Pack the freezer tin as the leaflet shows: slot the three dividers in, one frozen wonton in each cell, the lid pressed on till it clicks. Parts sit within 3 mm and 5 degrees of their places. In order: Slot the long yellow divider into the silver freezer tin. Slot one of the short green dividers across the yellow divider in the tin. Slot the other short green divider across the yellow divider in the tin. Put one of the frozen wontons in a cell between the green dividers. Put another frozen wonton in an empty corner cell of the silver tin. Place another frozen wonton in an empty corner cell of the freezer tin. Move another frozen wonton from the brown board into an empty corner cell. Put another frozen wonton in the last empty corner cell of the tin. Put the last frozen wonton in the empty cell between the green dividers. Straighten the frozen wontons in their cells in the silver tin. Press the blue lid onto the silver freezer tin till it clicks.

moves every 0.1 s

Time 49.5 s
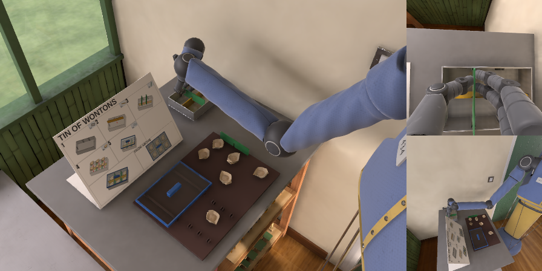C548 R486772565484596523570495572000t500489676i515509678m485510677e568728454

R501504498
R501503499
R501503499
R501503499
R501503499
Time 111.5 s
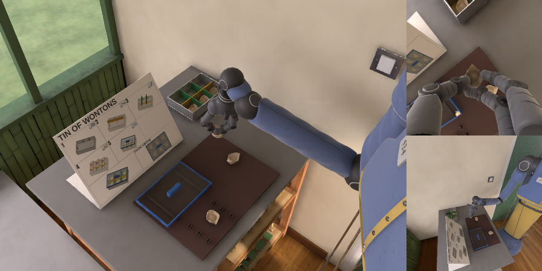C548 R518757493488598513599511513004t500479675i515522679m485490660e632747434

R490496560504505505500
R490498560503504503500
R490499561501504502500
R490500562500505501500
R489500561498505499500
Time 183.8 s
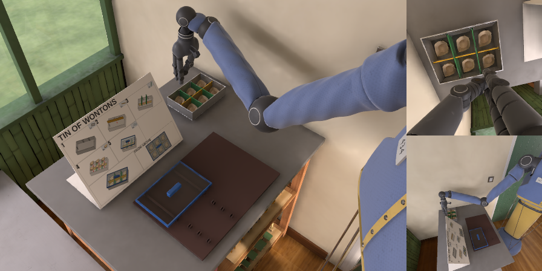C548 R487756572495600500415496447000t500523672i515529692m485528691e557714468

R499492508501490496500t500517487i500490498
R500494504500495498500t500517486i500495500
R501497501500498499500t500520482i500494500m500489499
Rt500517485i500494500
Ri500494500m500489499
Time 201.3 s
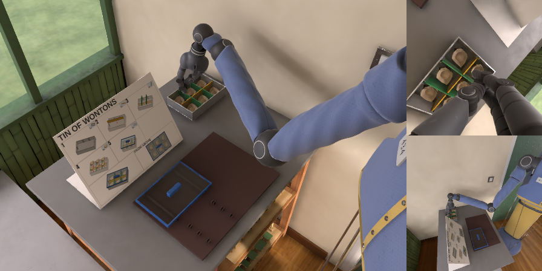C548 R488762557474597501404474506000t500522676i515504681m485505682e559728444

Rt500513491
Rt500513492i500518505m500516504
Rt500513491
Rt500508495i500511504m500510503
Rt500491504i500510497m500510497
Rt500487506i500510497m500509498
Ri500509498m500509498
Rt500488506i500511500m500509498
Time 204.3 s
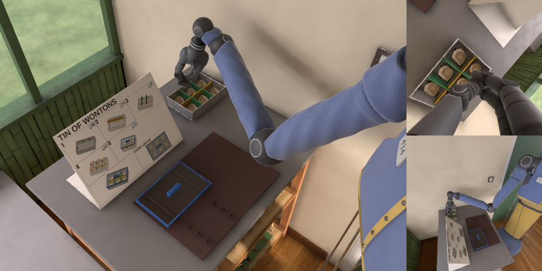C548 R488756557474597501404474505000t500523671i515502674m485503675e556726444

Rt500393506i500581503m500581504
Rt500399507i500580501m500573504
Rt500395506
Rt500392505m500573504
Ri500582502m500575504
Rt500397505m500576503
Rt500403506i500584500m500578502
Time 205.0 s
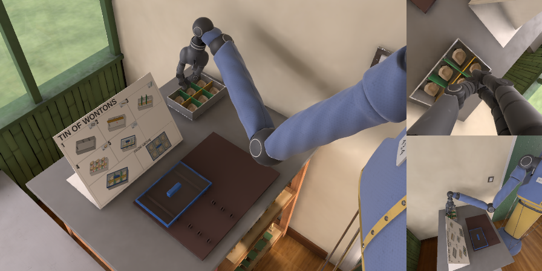C548 R488756557474597501404474505000t500515673i515504682m485504681e556726444

Rt500398503i500584499m500584500
Rt500397503i500580494m500578503
Rt500412504i500522492m500587503
Rt500462490i500514494m500537491
Rt500498495i500503495m500510493
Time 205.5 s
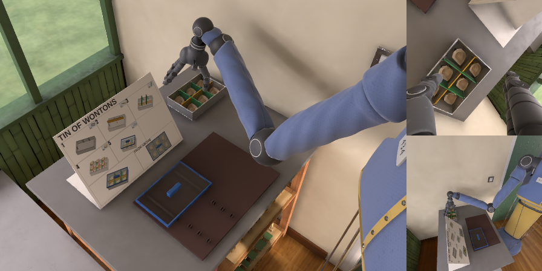C548 R488756557474597501404474505144t500415678i515582684m485582683e556726444

Rt500508498i500497496m500497496
Rt500514499i500495496m500495497
Rt500512500i500498497m500496498
Ri500495498m500493499
Rt500505500i500492499m500492499
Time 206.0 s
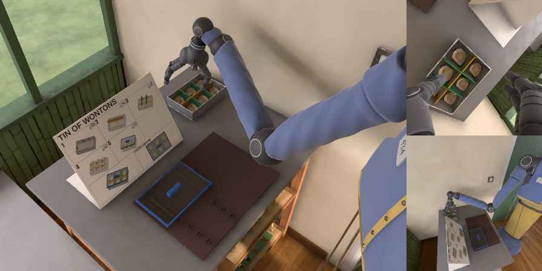C548 R488756557474597501404474505125t500429676i515577679m485576679e556726444

Rt500504500i500491499m500491499
Rt500505501i500490500m500491500
Rt500505501i500489500m500490500
Rt500506501i500489500m500489500
Rt500506500i500489500m500490500
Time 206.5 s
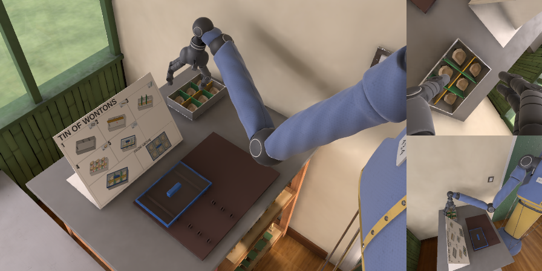C548 R488756557474597501404474505102t500436677i515560678m485561678e556726444

Rt500507500i500489500m500489500
Rt500507500i500489500m500489500
Rt500507500i500488500m500489500
Rt500508500i500488500m500488500
Rt500508500i500495500m500495500
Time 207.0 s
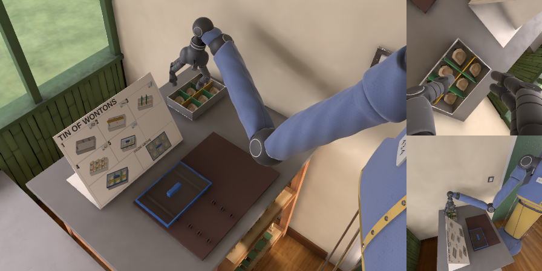C548 R488756557474597501404474505078t500445677i515545678m485546678e556726444

Rt500511500i500495500m500495500
Rt500502500i500499500m500499500
Rt500505499i500493499m500493499
Rt500503500i500498500m500497500
Rt500505500
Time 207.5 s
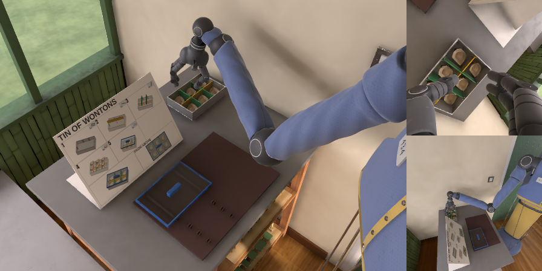C548 R488756557474597501404474505058t500456676i515537678m485537678e556726444

Rt500501500i500501500
Rt500507499i500495499m500494499
Rt500503500i500501500m500500499
Rm500502500
hold
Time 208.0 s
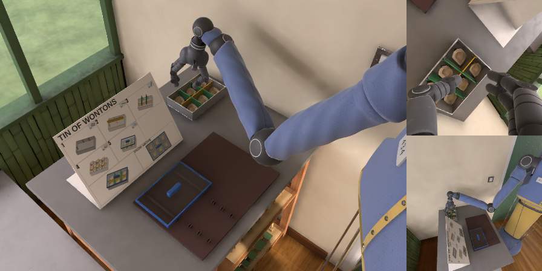C548 R488756557474597501404474505053t500461676i515537678m485536678e556726444

hold
Rt500504502i500499501m500499501
Rt500523504i500492505m500494505
Rt500549501i500485509m500485508
Rt500568488i500479509m500479509
Rt500561479i500481505m500479505
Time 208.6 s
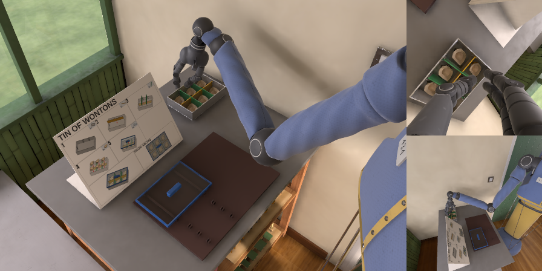C548 R488756557474597501404474505000t500507679i515527688m485528687e556726444

Rt500538482i500488501m500487502
Rt500523486i500491499m500490500
Rt500521486i500491499m500491499
Rt500517488i500491500m500491500
R501501498t500517488
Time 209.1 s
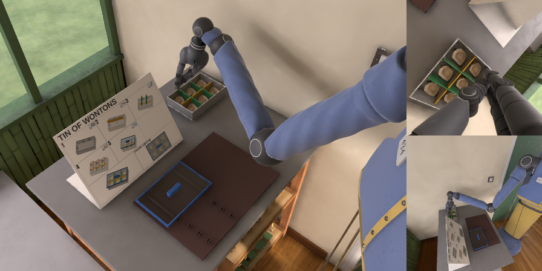C548 R488756557474597501404474505000t500524675i515531692m485530691e556726444

R500506499t500517487i500490499m500491499
R500513499t500518486i500490499m500489499
R501519499t500519485i500489499
R501518499t500520484i500489499m500491499
R501511499i500490499m500490499
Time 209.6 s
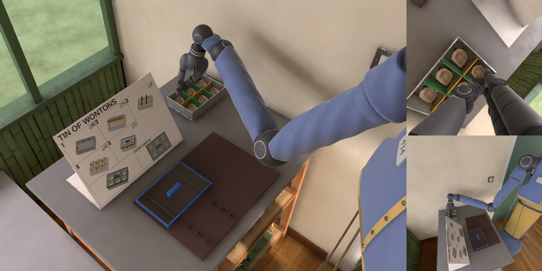C548 R488764557474597501404474505000t500521676i515529692m485528692e560728444

R500505499t500521483i500491499m500490499
Rt500521482m500491499
Rt500525478m500489499
Rt500526477i500492499
Rt500526477
Rt500520482i500493499m500488499
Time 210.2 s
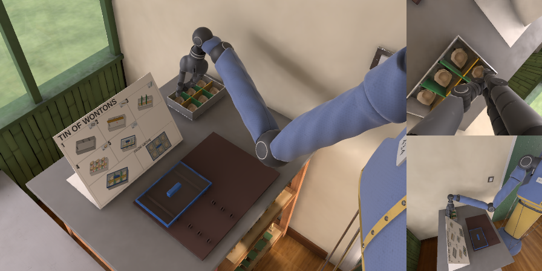C548 R488766557474597501404474505000t500521675i515528692m485528692e561728444

Rt500522480
Rt500522480
Rt500523479
Rt500525477
Rm500491499
R501501498t500525478
R502507498500501500500
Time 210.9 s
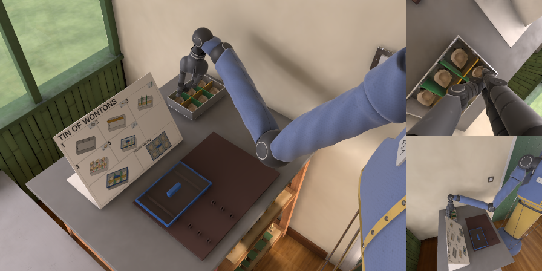C548 R488767557474597501404474506000t500519674i515526691m485525691e561729444

R502511499
R501513499t500525478
R501513499t500525479
R501511499t500525478
R501507499t500525479
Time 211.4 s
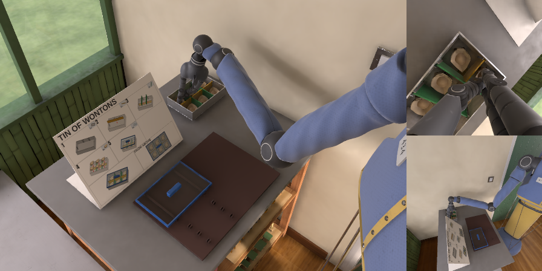C548 R488774558474597501404474506000t500519674i515526691m485525691e565730445

R501504498t500525478
Rt500525479
R500500498t500525478
R500500499500499500500t500525479
R501500499500497500500t500525478
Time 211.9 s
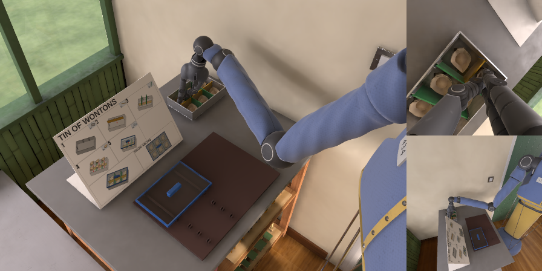C548 R488775558474596501404474505000t500519674i515526691m485526692e566731445

R501500499500495500500t500525479
R501500500500493499500t500525478
R501500501500493499500t500525479
R501499500500495500500t500525478
R501499499500497500500t500525479
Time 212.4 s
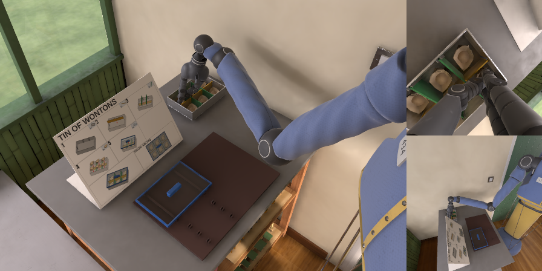C548 R488775558473596499404473496000t500519674i515527691m485525691e563729446

Rt500525478
R501497499500499499500t500525479
R501492499t500525478
R500483499t500525479
R500472498t500525478
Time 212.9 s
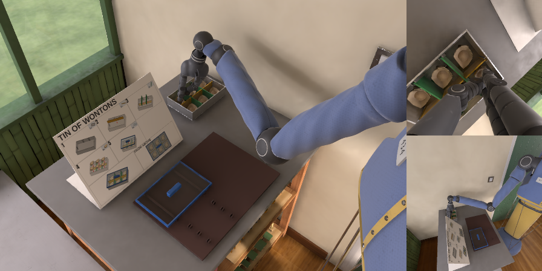C548 R488771558474597499404474494000t500519674i515526691m485525691e562728446

R500467503501494497500t500525479
R498469513504484493500t500525478
R497474522505477490500t500525479
R497481525505474489500t500525478
R498484524504475489500t500525479
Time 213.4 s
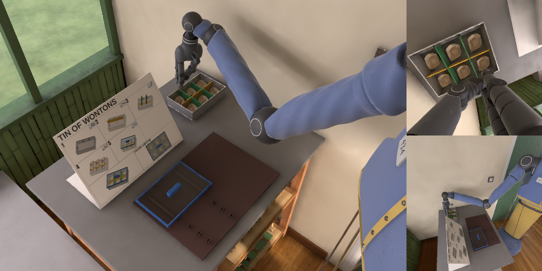C548 R487758568490599500409491459000t500519674i515526691m485525691e557719460

R498487519502478491500t500525478
R499489514501483493500t500525479
R499491508501489496500t500525478
R500494503501494498500t500525479
R501497500t500525478
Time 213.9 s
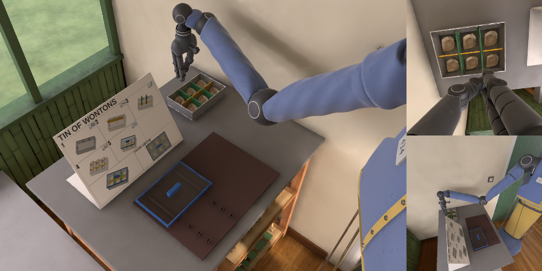C548 R487754574500600500421500439000t500519674i515526691m485525691e556711472

Rt500525479
Rt500525478
Rt500525479
Rt500525478
Rt500525479
Rt500525478
Rt500525479
Rt500525478
Rt500525479
Rt500517485i500501500m500496499
Rt500492500i500522500m500516500
Rt500455510i500539497m500537497
Rt500415508i500556490m500556491
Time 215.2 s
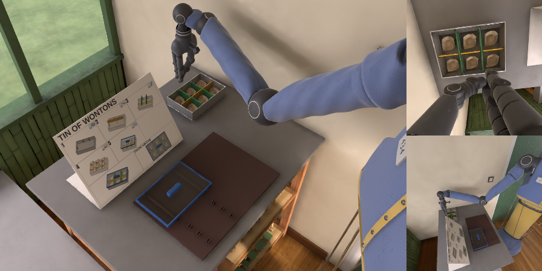C548 R487754574500600500421500439010t500506677i515542692m485535692e556711472

Rt500405499i500545489m500560486
Rt500434491m500541487
Rt500466490i500519493m500521491
Rt500486496i500515494m500507497
Rt500495499i500507498m500506498
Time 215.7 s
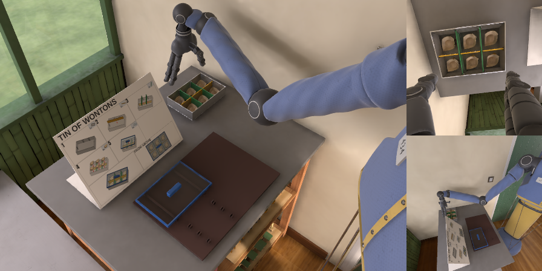C548 R487754574500600500421500439152t500408675i515584683m485585682e556711472

Ri500507497
Rt500501500i500506497m500506497
Ri500504497m500503498e505499506
Rt500501500m500502498e508502505
Rt500500501i500500499m500500499e510503505
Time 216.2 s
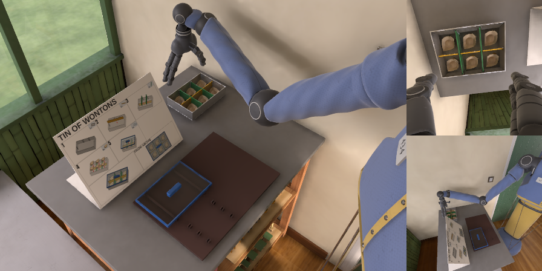C548 R487754574500600500421500439152t500407676i515591679m485591679e558712472

Rt500501501i500500499m500499499e510503505
Rt500501501e509503505
Re508503505
Re508502505
Re508501505
